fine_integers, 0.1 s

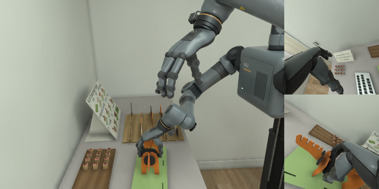R 582 11 114, 1 2 -100, 95 -32 0, 70, tips 17 4 123, 28 92 124, 6 88 124, -16 85 121. L 539 333 533, 0 0 -100, -91 -42 0, 96, tips 17 13 122, 29 -106 123, 6 -107 125, -18 -107 121. Base. Camera 686 844 701, -9 -94 -34, -99 11 -4
58212,1102,11436,-25426,-18296,-222,7027,1678,356,12307,2774,9234,12445,560,8832,12434,-1599,8486,12079,53922,33299,53286,26467,-16899,-11,9600,1687,1264,12196,2906,-10597,12349,560,-10689,12459,-1799,-10703,12099,0,0,0

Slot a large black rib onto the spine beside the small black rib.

58214,1091,11440,-25423,-18294,-223,7635,1669,4,12300,2781,9610,12433,560,9142,12434,-1600,8795,12079,53922,33273,53293,26468,-16899,-12,9600,1684,1264,12196,2906,-10597,12349,560,-10689,12459,-1799,-10703,12099,0,-1,0
